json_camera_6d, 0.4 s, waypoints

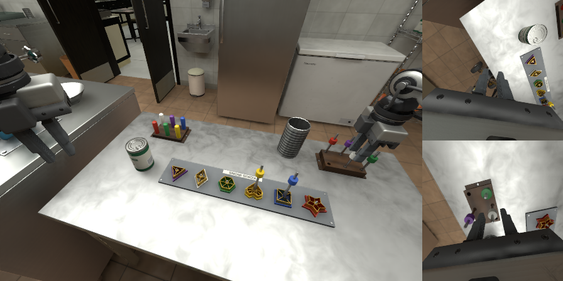R 422 35 490, 0 73 68, -28 65 -70, 34. L -270 19 300, 0 73 68, 83 -37 40, 20. Base. Head 3 43. Camera 451, 0 -73 -68
{"right": {"position": [0.422, 0.035, 0.490], "rotation": [0.959, 0.190, -0.211, -0.284, 0.652, -0.703], "gripper": 0.034}, "left": {"position": [-0.270, 0.019, 0.300], "rotation": [-0.551, -0.568, 0.612, 0.835, -0.375, 0.404], "gripper": 0.020}, "base": [0.000, 0.000, 0.000], "head": [0.051, 0.749]}

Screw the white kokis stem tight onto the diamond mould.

{"right": {"position": [0.422, 0.042, 0.497], "rotation": [0.959, 0.190, -0.211, -0.284, 0.653, -0.702], "gripper": 0.034}, "left": {"position": [-0.271, 0.020, 0.301], "rotation": [-0.551, -0.567, 0.612, 0.834, -0.374, 0.405], "gripper": 0.020}, "base": [0.000, 0.000, 0.000], "head": [0.047, 0.743]}
